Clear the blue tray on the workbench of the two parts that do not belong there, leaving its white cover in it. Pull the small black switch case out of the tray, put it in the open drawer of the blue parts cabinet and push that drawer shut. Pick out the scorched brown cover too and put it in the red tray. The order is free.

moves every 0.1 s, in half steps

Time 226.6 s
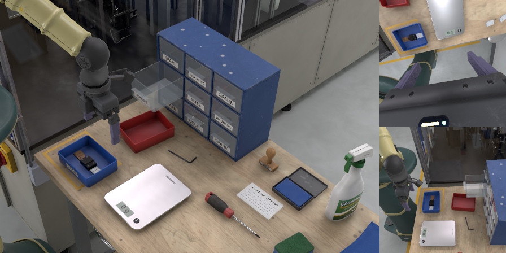C543 R451722485501600500567500426110e385626507

R500500500500500500497
R496506505500504500500
R491516514500512500494
R484528526502522499500
R478540536501532497494
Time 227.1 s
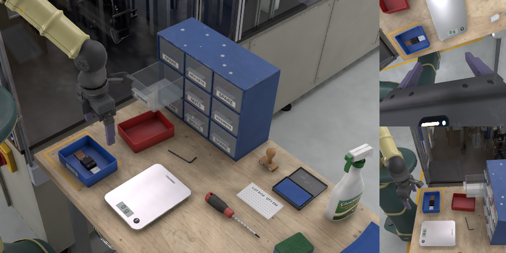C543 R449726489501600500558500418094e385626508

R475546542501536497500
R473548543501538497494
R475548542501538497500
R475548542501538497494
R473548543501538497500
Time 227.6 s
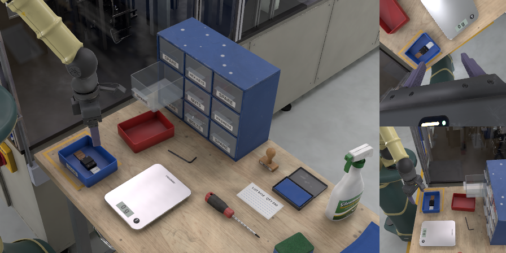C543 R442740501504600500525499403083e386625513

R473550543501538497493
R474550545501538497500
R475548542501538497494
R473548543501536497500
R473550543500536496495
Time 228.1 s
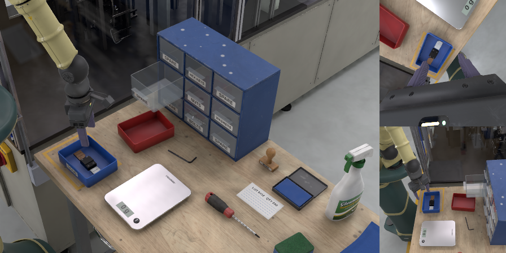C543 R435754513507600499490500401064e391627519

R475550542498538496500
R477550539499538498496
R480552535501538497500
R482554530500538496497
R482556527498538496500
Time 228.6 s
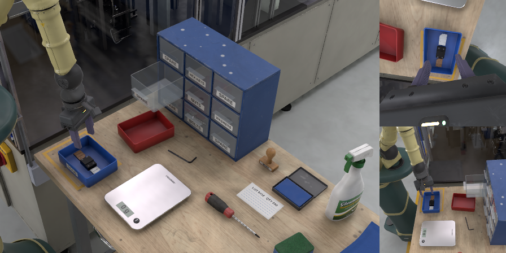C543 R429769523509600495455500411058e401634529

R485558523499536498500
R489560517499536498500
R492560511498536496500
R495550507499528498500
R497536504499520498500
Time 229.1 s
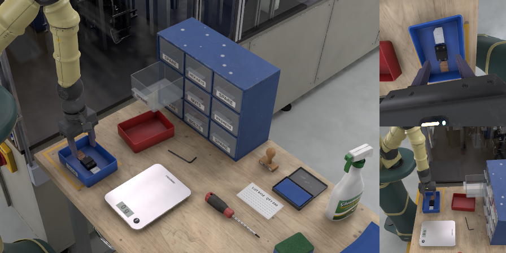C543 R427784527508599491430500429058e416646533

R498522501499512498500
R500508500500506500500
hold
hold
R500502500
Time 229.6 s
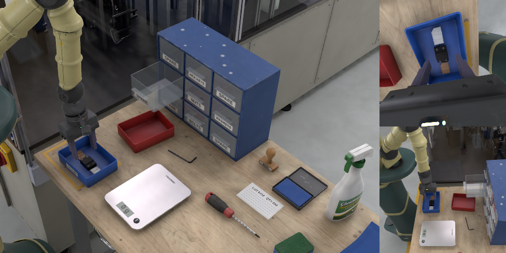C543 R427786527508599491427500432058e419649533

R504518498
R507536496500502500500
R505542497
R504536498
R500526500
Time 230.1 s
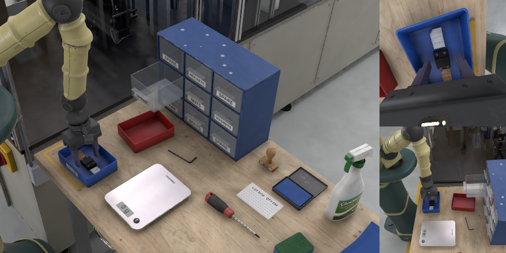C543 R428795526508599491426500433058e426657531

R500518500
R500512500
R500508500
hold
hold
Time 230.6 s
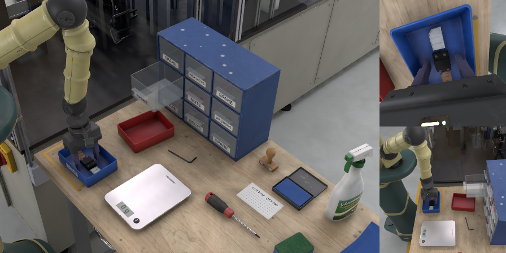C543 R428797526508599491426500433058e428661530

R500500500500500500460
R500500500500500500460
R500500500500500500460
R500498500500500500490
R500498500500500500490
R498500501500500500490
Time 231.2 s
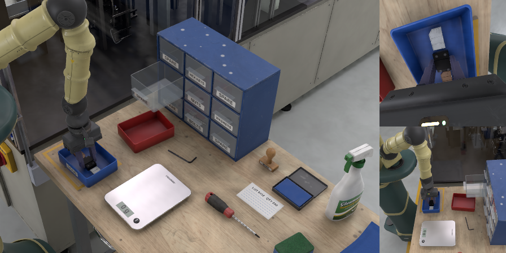C543 R428797526508599491426500433033e428661530

hold
hold
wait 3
R500478500
R500454500500496500500
R500438500500484500500
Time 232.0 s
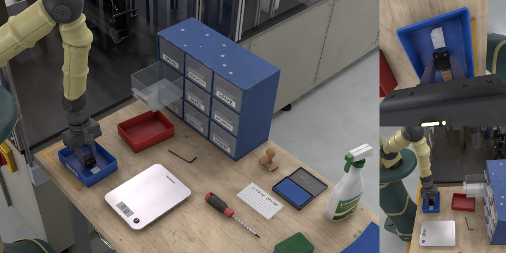C543 R428793526508599491427500432033e425656531

R504434503500474500500
R515436517500466500500
R524442530500464500500
R534446541500464500500
R539450545500464500500
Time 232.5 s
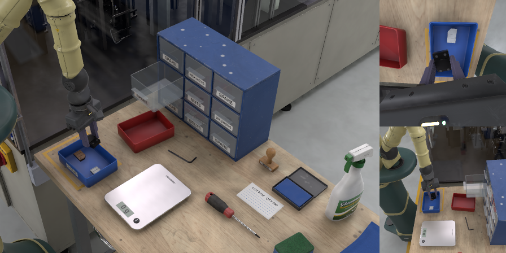C543 R432777531511599494448500415033e409641538

R542452546500464500500
R542454546500464500500
R543454548500464500500
R541452549500464500500
R541452549500464500500
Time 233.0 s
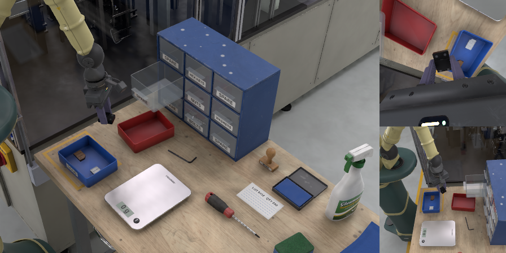C543 R443764544512599497480500402033e400636545

R541452549500464500500
R541454549500462500500
R543454548502464499500
R543458548502464499500
R543462550500464500500
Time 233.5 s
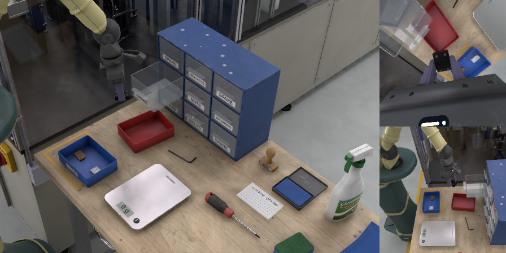C543 R455751557512599502514500401033e397634545

R546470550500464500500
R548478554500464500500
R550486553500464500500
R550492553502464499500
R550500553502466499500
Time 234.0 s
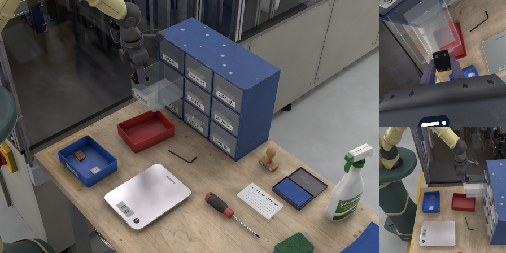C543 R469745573511599506550500413033e404640547

R548504550500468500500
R538504539500474500500
R524502526500482500500
R511500512
R504500503502498499500
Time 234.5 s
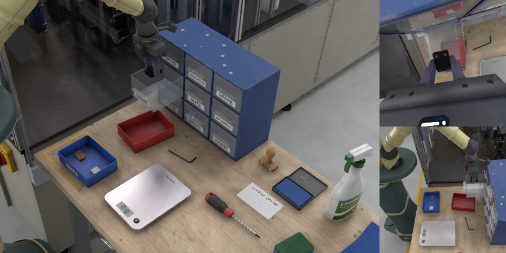C543 R478745582509599507567500425033e411647550

R500500500
hold
hold
hold
R495518498
R490538498
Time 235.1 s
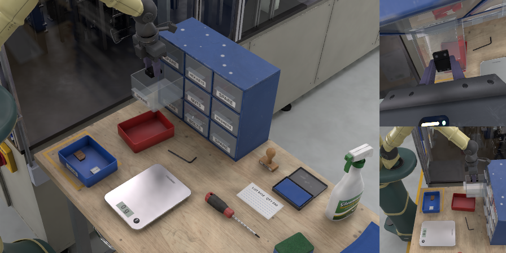C543 R478746582509599508567500426033e412647549

R491558500
R496570500
R497570499
R499562498
R500548500
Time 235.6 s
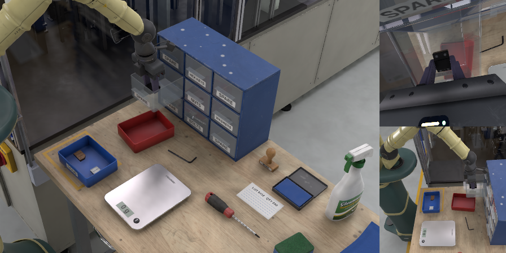C543 R476763581509599508567500426033e417654552

R500534500
R500522500
R499514498
R500508500
R500506500500500500515
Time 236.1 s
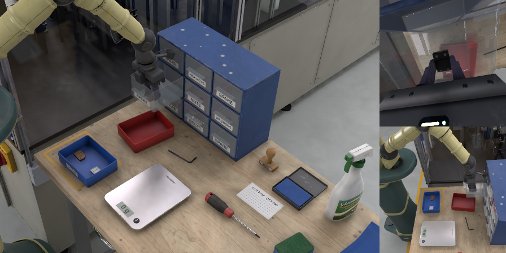C543 R477770581509599508567500426033e420658553

hold
hold
hold
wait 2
R500476500
R497450499
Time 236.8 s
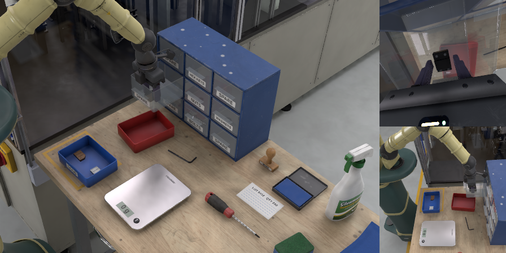C543 R477769581509599508567500426048e419657553

R496422497506500495500
R492406493510500488500
R481406481516500483500
R467420470520500478500
R457452459522500477500
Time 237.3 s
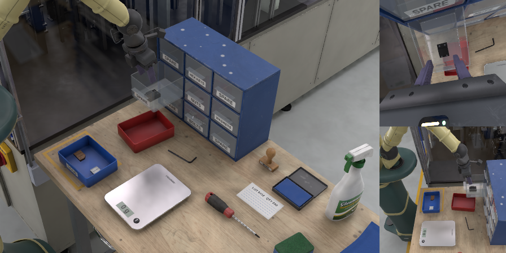C543 R472747578522596519567500426048e406639541

R450482456524500476500
R454508458522500477500
R464524465517500480500
R474534475514500484500
R490544494512500489500
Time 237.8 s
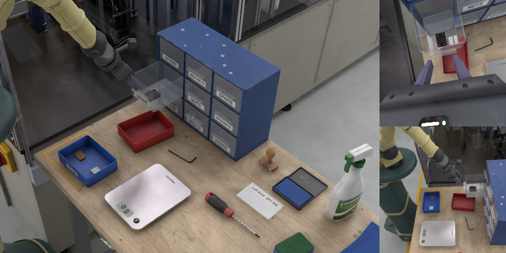C543 R461749568540585535567499425048e404635518

R509546509508500494500
R524532521
R532516531
R536504535
R542500539
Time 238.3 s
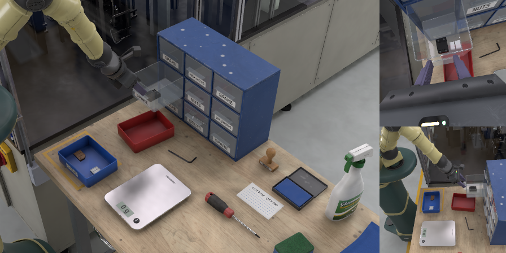C543 R468756574542582538567500425048e413643520

R553500547
R561500554
R563500557
R559498553
R547498543
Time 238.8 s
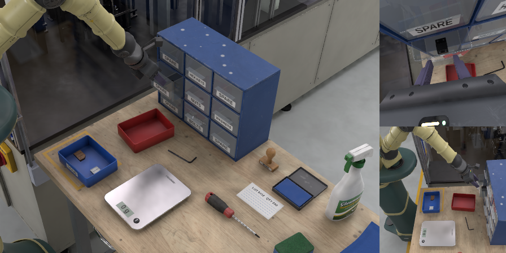C543 R483757588542582538567500426048e418649534

R534498532
R522500520
R515500512501500497500
R509500509
R505498504
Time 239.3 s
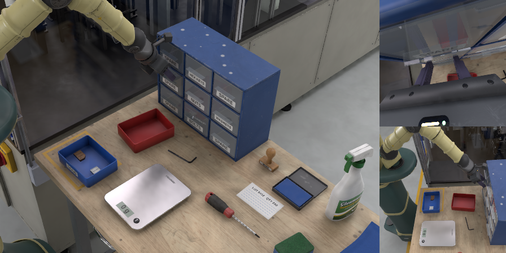C543 R490757593543582538567500426048e420652539

R503498501
hold
hold
R486498487499498503500
R467498470497492504500
R446502451494484505500
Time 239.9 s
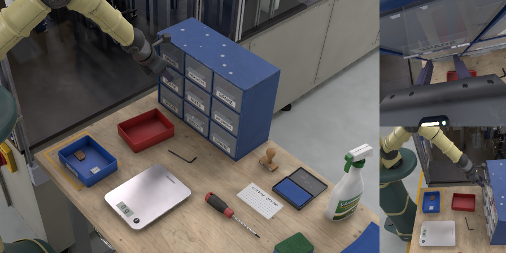C543 R486756590540583538569500428048e419650536

R433504440491478509500
R430508439489472510500
R433510444488466508500
R439514451488464508500
R442514453490464507500
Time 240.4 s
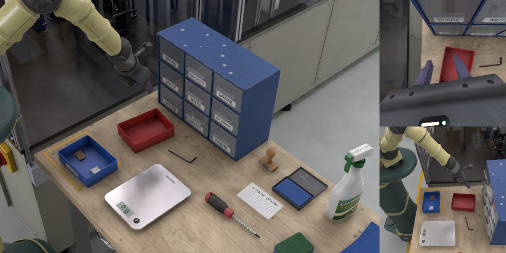C543 R469759575524589538586499449048e417646521

R446514456490466507500
R446514456488466506500
R446514456487466505500
R446514456488466504500e490492485
R446514456488466504500
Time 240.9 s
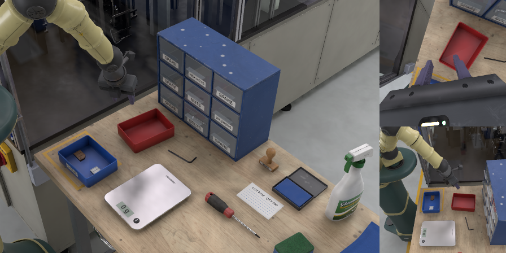C543 R454763563508594533598500479048e415644513

R446516456487466502500
R448516455487464502500
R449514457489466501500
R447514458488466499500
R446514456486466498500
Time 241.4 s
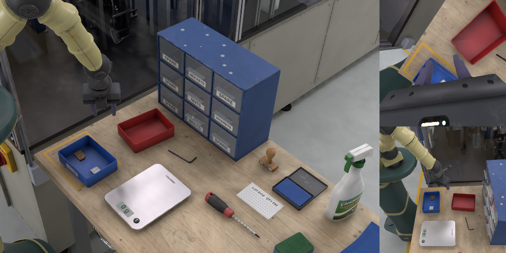C543 R439767551498597523599500512048e412642511

R447514458487466497500
R449516458487466497500
R449518458487466497500
R454522463488466495500
R459528467488466495500
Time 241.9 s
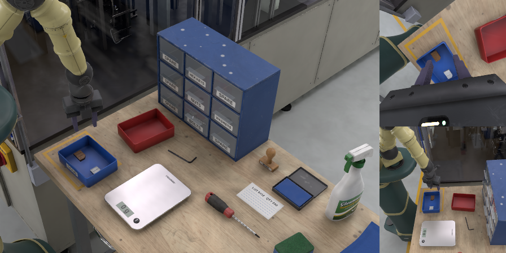C543 R425772540495599511590500543048e410640516

R465532471488466495500
R473536478490468494500
R478540484492470493500
R488534490493476495500
R495524496494484496500
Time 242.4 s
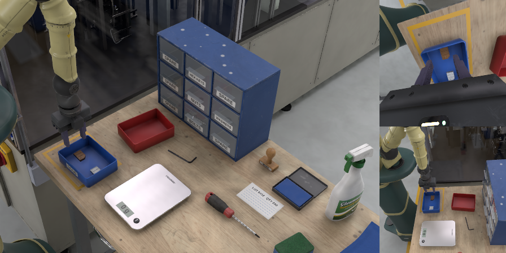C543 R418782535499600501574500567048e414645535

R498512496496492497500
R499504498
hold
hold
R507516501500504500500
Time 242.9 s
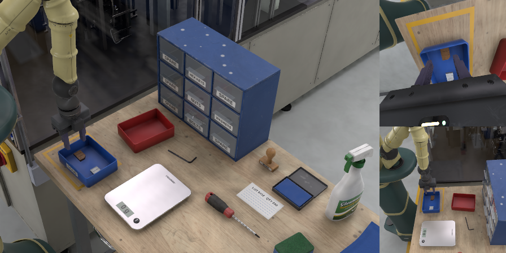C543 R418784535500600500572500569048e415647540

R513532503500506500500
R510542502
R505544502500502500500
R502538499
R500528500
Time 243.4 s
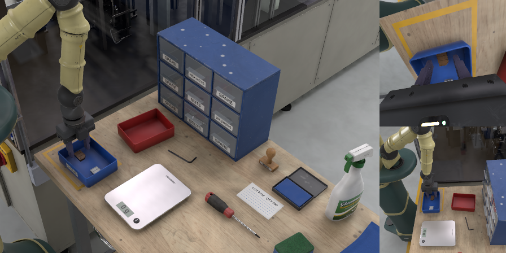C543 R420794535500600500574500567048e423658546

R500518500
R500512500
R500508500
R500506500
hold
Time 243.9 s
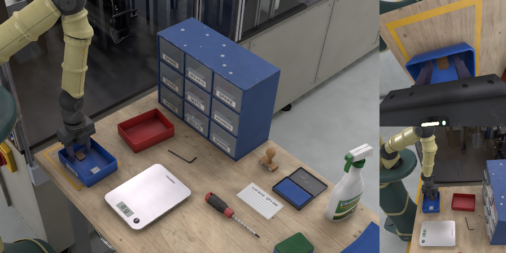C543 R420798535500600500574500567048e425662548

hold
R500498500500500500460
R500500500500500500460
R500500500500500500460
R497500499500500500474
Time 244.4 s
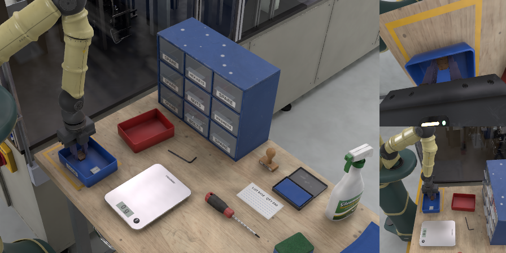C543 R420798535500600500574500567025e425662548

hold
R500500500
hold
hold
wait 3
R500480500
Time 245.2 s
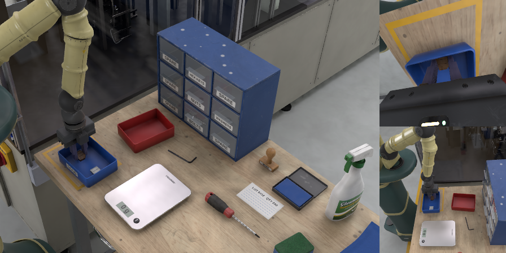C543 R420798535500600500574500567025e425662548

R500456500
R503432501
R512420505
R540438522
R571466538
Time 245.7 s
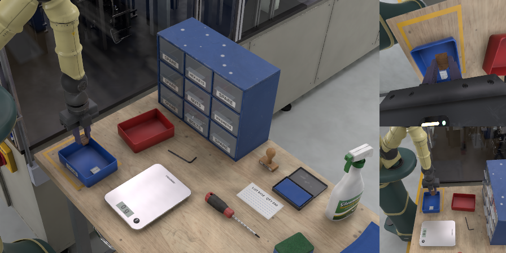C543 R426781538500600500574500567025e415646535

R589490546
R591500550
R591502550e530530493
R589502551
R589504551
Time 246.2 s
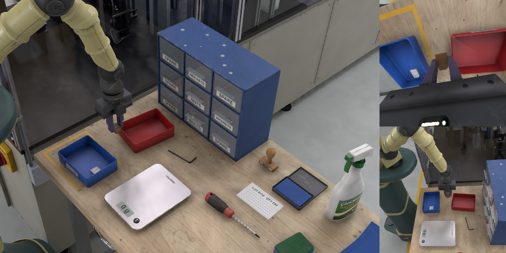C543 R449781550499600500574501567025e422652529

R590506548
R585510544
R577514541
R558514533
R539512523
